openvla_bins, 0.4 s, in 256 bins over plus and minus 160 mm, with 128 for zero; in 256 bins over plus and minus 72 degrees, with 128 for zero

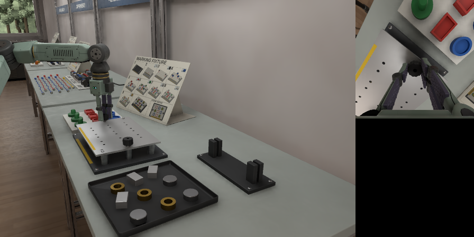R -298 -14 1203, 0 95 31, 38 -29 88, 30. Base. Camera 1305, 0 -95 -31

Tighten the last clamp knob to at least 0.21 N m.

128 128 128 128 176 144 41 128 128 128
